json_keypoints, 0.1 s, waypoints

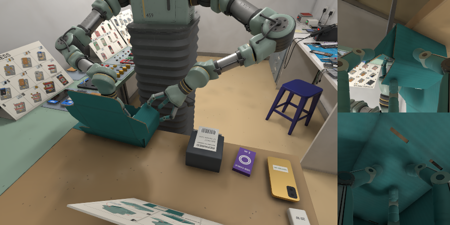R 473 -94 18, 1 0 -100, -100 -5 -1, 44, tips 0 -30 147, 26 15 147, -26 15 147. L 405 79 88, 19 -70 -69, 60 64 -49, 71, tips 0 44 147, 38 -22 147, -38 -22 146. Base. Camera 984 330 555, -75 -26 -61, -30 95 -4
{"right": {"points": [471.9, -94.2, 137.7, 504.8, -92.7, 17.9, 440.4, -96.0, 17.6], "thumb": [0.0, -30.2, 146.6], "index": [26.2, 15.1, 146.7], "middle": [-26.4, 14.7, 146.5]}, "left": {"points": [382.1, 163.0, 170.4, 432.4, 108.0, 65.8, 377.7, 49.7, 110.2], "thumb": [0.0, 43.9, 146.6], "index": [37.6, -22.1, 146.7], "middle": [-37.6, -21.9, 146.3]}, "base": [0.0, 0.0, 0.000]}

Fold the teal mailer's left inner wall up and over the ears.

{"right": {"points": [469.2, -95.7, 128.7, 505.0, -94.2, 8.8, 434.1, -97.1, 8.6], "index": [27.0, 16.7, 148.5], "middle": [-29.4, 21.7, 148.5]}, "left": {"points": [396.9, 170.2, 151.8, 453.3, 100.3, 59.9, 390.0, 51.0, 104.4], "thumb": [0.0, 43.7, 146.1], "index": [38.2, -22.4, 146.6], "middle": [-37.3, -22.5, 146.4]}, "base": [-0.1, 0.1, 0.001]}
